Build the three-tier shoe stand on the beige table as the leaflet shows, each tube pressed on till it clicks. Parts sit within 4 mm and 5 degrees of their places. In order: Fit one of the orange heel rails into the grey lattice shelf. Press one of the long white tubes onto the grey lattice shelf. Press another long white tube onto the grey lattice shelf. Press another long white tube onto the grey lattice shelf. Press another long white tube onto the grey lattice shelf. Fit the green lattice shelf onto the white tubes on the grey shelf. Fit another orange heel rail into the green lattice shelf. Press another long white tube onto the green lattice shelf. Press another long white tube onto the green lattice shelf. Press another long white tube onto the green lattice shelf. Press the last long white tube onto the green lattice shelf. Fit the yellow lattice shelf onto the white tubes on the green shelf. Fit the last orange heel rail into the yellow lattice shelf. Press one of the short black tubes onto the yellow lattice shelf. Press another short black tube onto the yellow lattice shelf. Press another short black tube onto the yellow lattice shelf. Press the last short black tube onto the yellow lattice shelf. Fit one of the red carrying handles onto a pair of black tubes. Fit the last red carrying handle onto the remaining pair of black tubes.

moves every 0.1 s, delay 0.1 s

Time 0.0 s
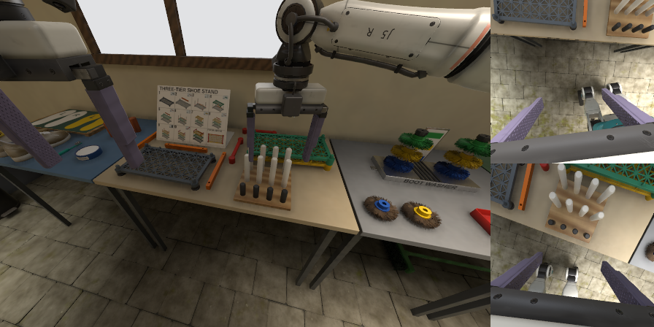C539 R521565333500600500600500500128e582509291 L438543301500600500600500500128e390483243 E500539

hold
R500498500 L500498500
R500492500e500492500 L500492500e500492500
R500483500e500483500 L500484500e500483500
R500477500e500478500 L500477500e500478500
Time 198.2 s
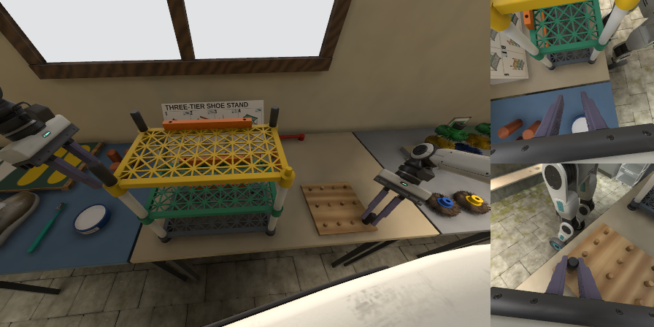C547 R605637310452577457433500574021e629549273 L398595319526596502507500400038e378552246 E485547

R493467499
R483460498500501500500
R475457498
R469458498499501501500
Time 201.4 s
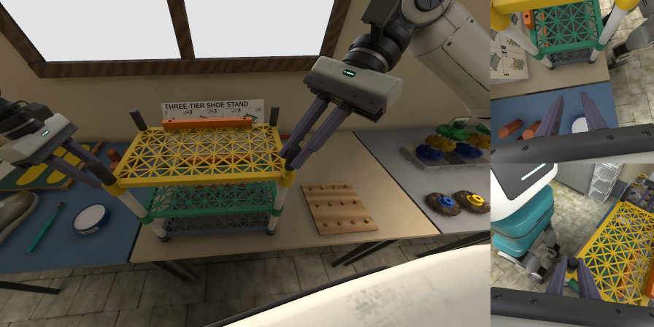C547 R520557303446576464444500583021e614541295 L398594319526596502507500400038e378551247 E485547

R500518500
R501516500
R501517500
R501517501
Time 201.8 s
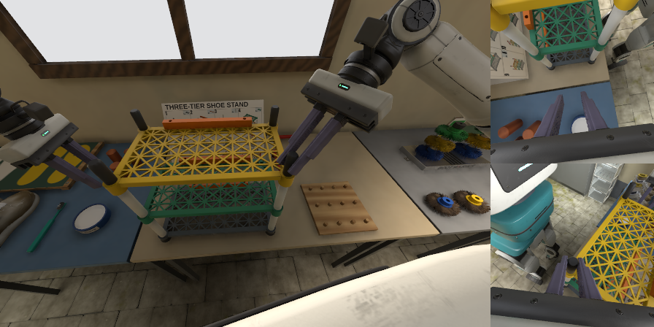C547 R520561303445576464444499583021e616543294 L398594320526596502507500400038e378551247 E485547

R501515501
R501506501
R501496501
R501494500
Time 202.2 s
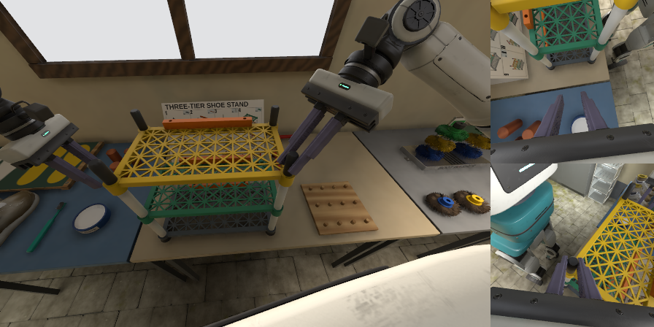C547 R520561302446576463444500583021e615542294 L398594319526596502507500400038e378551247 E485547

R501495500
hold
hold
R501502501501500500519
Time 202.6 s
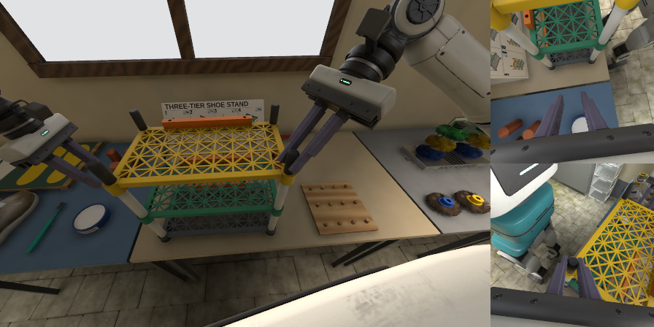C547 R520560302447576464444500583021e615542295 L398594319526596502507500400038e378551247 E485547

R501505501
R501504500
R500502500
hold
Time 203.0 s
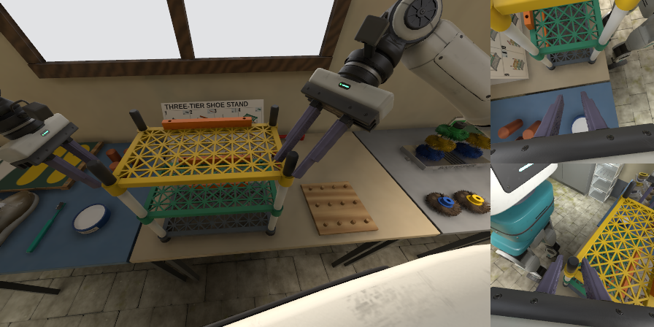C547 R520561303446576464444500583040e615542294 L398594319526596502507500400038e378551247 E485547

hold
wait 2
R501484500500501500500
R502467502500502500500
R507461508500506499500e496483505
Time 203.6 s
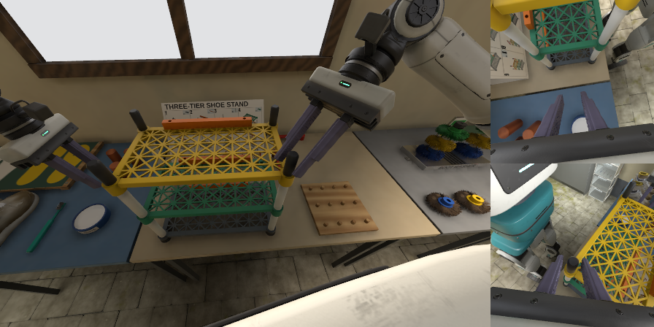C547 R520556303446577465445500584040e614540296 L398594319526596502507500400038e378551247 E485547

R512464513501512498500
R517481517501516498500
R520501520501518498500
R522515522500519498500
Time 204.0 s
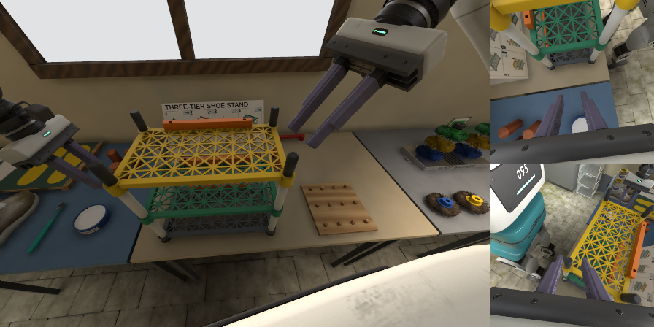C547 R526546309443578477462500593040e618536291 L398595319526596502507500400038e378552247 E485547

R522522522500519498500
R521527522501518498500
R521531521501518497500
R520532522500519497500
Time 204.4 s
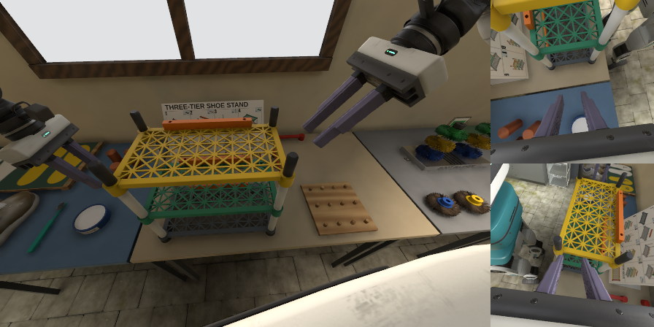C547 R536556319441580494490500600040e627537279 L398595319526596502507500400038e378552247 E485547

R518531523500519497500
R516531522500519497500
R515531522500519498500
R513532523500519498500
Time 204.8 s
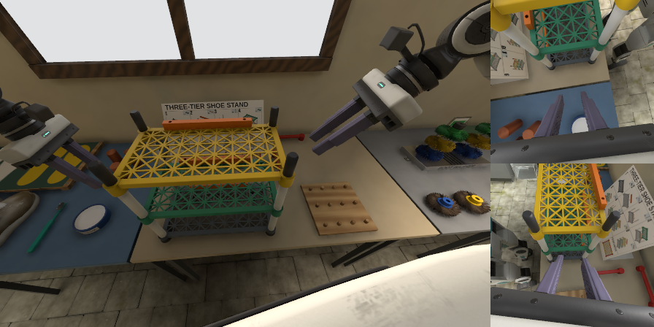C547 R543570329445583511519500598040e632537270 L398595319526596502507500400038e378552246 E485547

R511531524500519497500
R508531524499519497500
R506531524499519498500
R504531525499519498500
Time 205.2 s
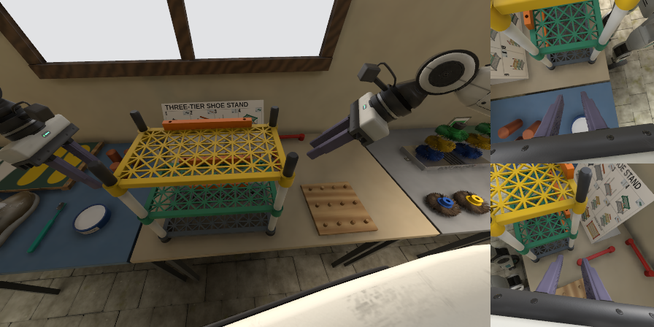C547 R548584340453585525547500588040e631538270 L398595319526596502507500400038e378552246 E485547

R502531525499519498500
R499531525499519498500
R497532525499519498500e488513521
R495531526499519498500e484513525
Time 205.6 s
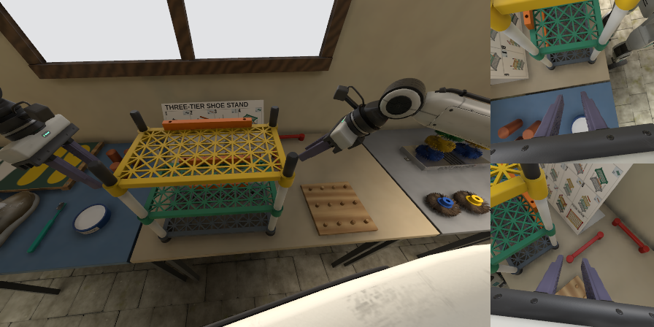C547 R548598351464587535570500571040e627544278 L398595319526597502507500400038e378551246 E485547

R493530527498519498500
R491531526498519499500
R490531525498519499500
R491531525498519499500
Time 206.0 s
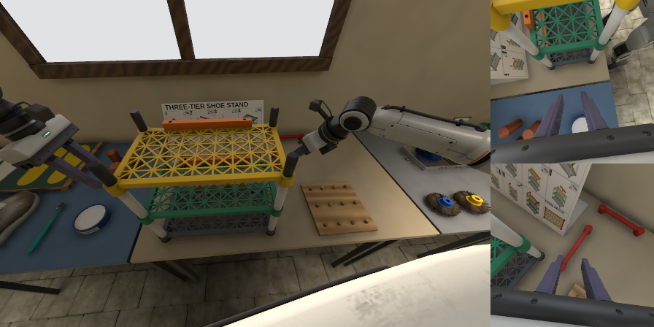C547 R544612362477589540588501548040e617552290 L398595319526597502507500400038e378552246 E485547

R491531525499519499500
R491532523499518499500
R492532522498516499500
R494529518498513500500
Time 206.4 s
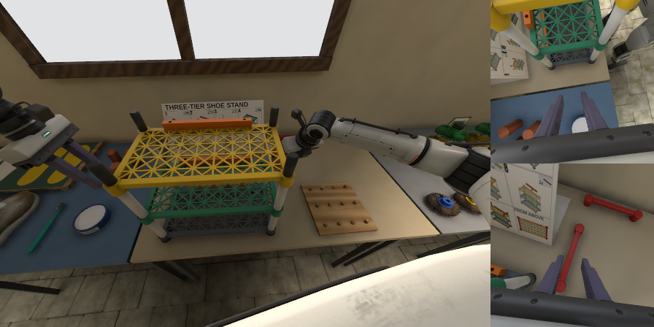C547 R540625372489590542597500525040e607558297 L398595319526597502507500400038e378552246 E485547

R495523512499510500500
R497513506
hold
hold
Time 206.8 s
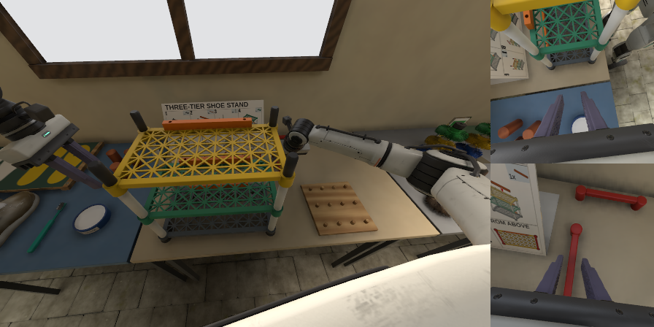C547 R538635378496591542599500510040e598564302 L398595319526597502507500400038e378552246 E485547

hold
R500510500500501500500
R500519500
R500521499501500500500
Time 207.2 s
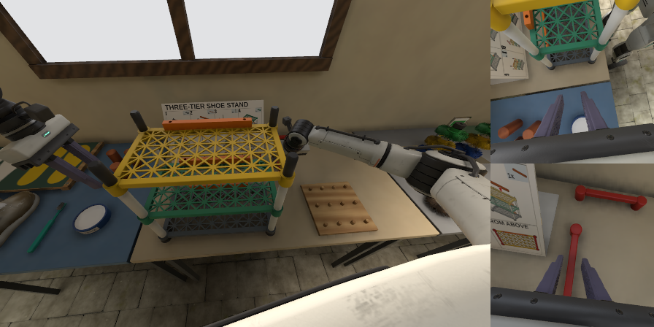C547 R538638378496591541600500510040e597566302 L398595319526596502507500400038e378552247 E485547

R501518499
R500510500e499501500
R500503500
hold
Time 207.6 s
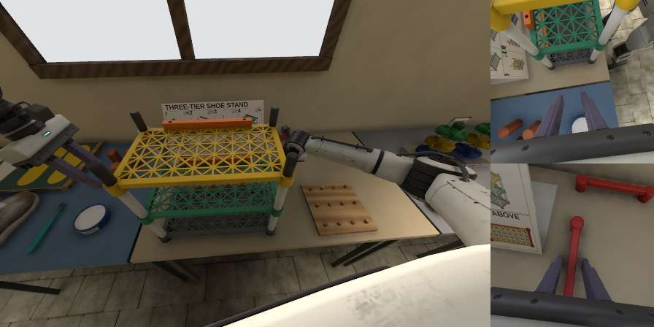C547 R538644378496590542600500510040e597567301 L398595319526596502507500400038e378552246 E485547

hold
R500500500500500500460
hold
hold
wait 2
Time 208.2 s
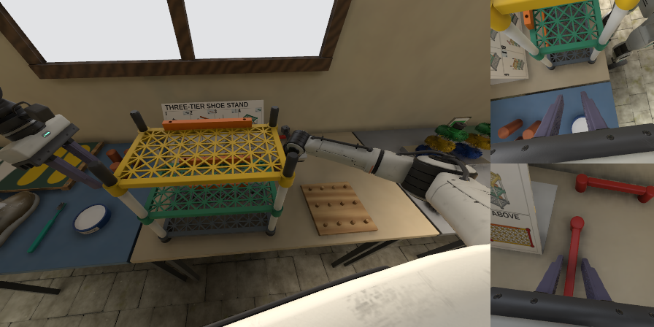C547 R538644378496590542600500510040e597567301 L398595319526596502507500400038e378552246 E485547

hold
R500498500
R500486499
R501471497
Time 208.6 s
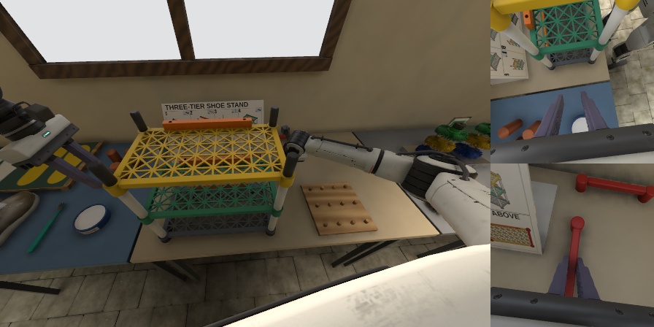C547 R538643377496591542600500510017e598566301 L398595319526596502507500400038e378552246 E485547

R504459493
R506454488
R508453484
R510455479e519479493
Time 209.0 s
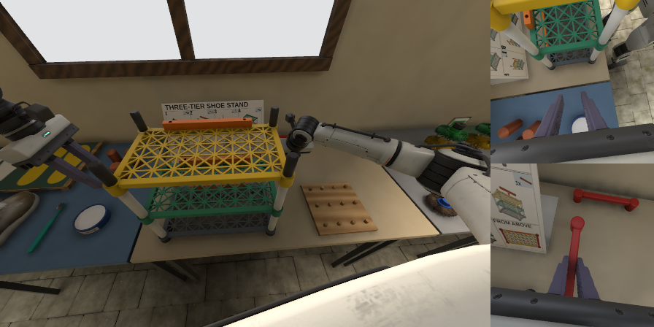C547 R540625374496590543600500510017e605559299 L398595319526596502507500400038e378552246 E485547

R511457475e519480491
R512459473e520481488
R514460471499501500500
R513460470
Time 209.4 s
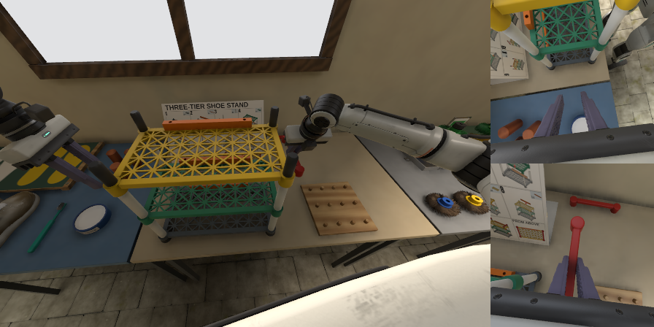C547 R546606363496590543600500510017e614551294 L398595319526596502507500400038e378552246 E485547

R509460470
R505460470
R500458471
R495457473499501500500
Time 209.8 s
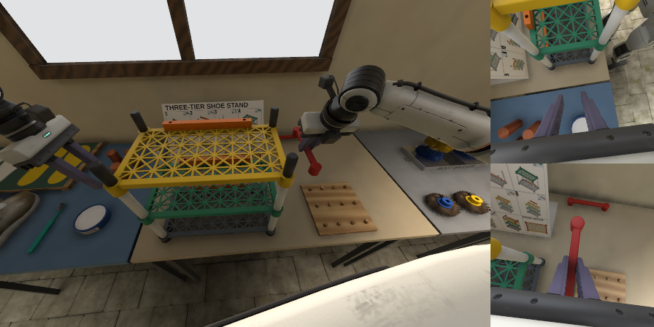C547 R549588349496590543600500509017e618544291 L398595319526596502507500400038e378552246 E485547

R488457476
R482457478e483484520
R477458481e479474521 Le500501500
R473460483e477465520
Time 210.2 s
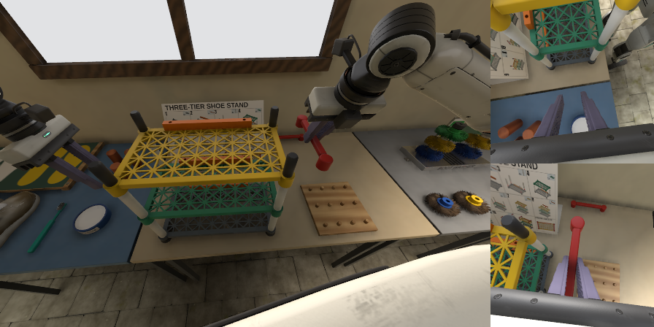C547 R545571340496590543600500508017e614539295 L397595319526597502507500400038e378552246 E485547

R470462485e475459517
R468464486500501500500e474456513
R467467486e473454508
R468473486e476456502
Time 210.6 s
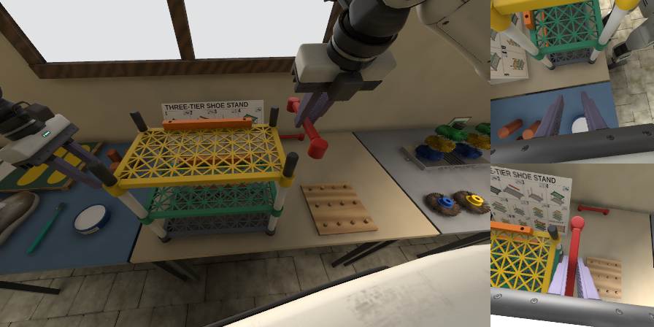C547 R530552332497591542600499507017e600517304 L398594319526597502507500400038e378551246 E485547

R475489489e483470499
R483504493e491484499
R492507497e497494499
hold
